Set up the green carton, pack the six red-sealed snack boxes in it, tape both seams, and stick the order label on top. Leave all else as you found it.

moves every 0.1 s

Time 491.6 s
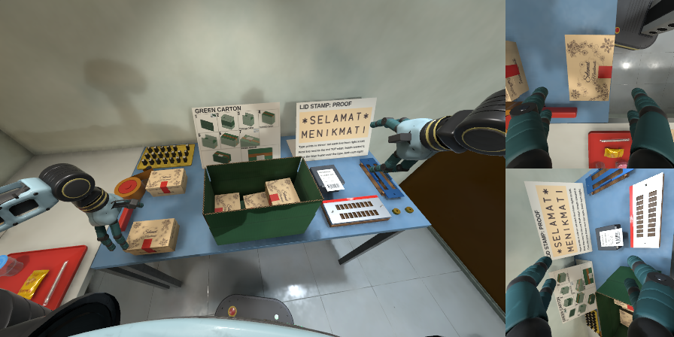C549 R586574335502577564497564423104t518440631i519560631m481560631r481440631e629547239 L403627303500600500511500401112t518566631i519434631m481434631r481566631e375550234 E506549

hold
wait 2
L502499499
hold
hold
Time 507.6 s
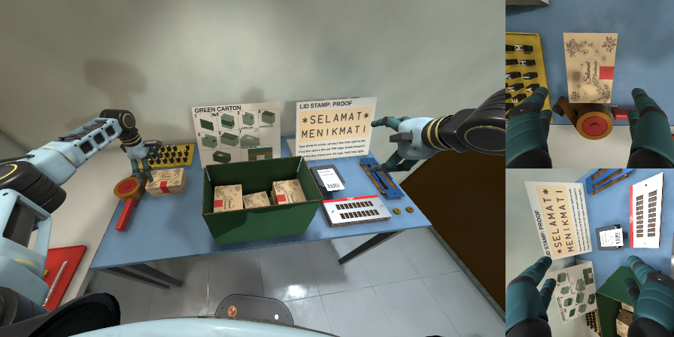C549 R586573334502577564497564423104t518440631i519560631m481560631r481440631e629547238 L394631364500600500514500401112t518566631i519434631m481434631r481566631e397563288 E506549

L500545499
L500539498
L500533498
L500528499
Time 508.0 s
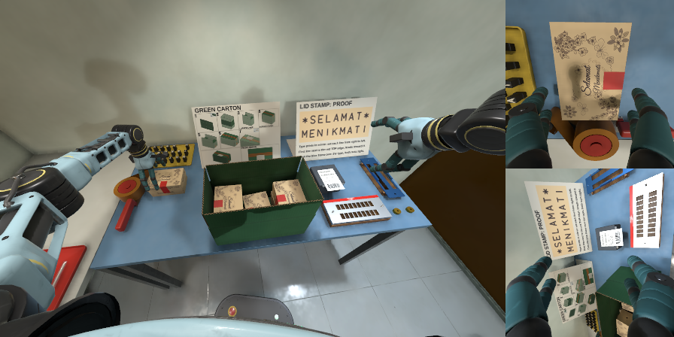C549 R586573334502577564497564423104t518440631i519560631m481560631r481440631e629547238 L394644364500600500514500401112t518566631i519434631m481434631r481566631e400569290 E506549

L500524499
L500516499
hold
hold
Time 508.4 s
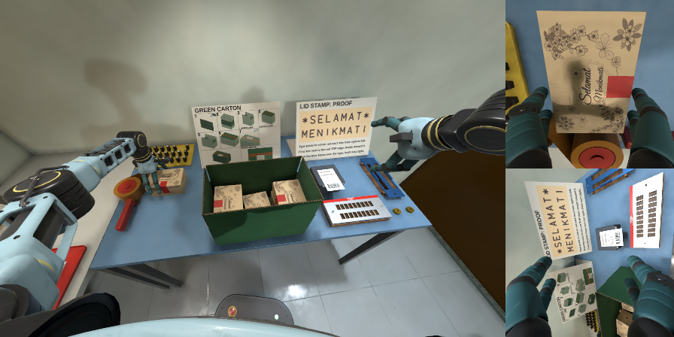C549 R586573334502577564497564423104t518440631i519560631m481560631r481440631e629547238 L394650364500600500514500401112t518566631i519434631m481434631r481566631e403572291 E506549

Lt500495500i500505500m500505500r500495500
hold
L501500499i500505500
Lt500496500i500504500m500504500r500496500
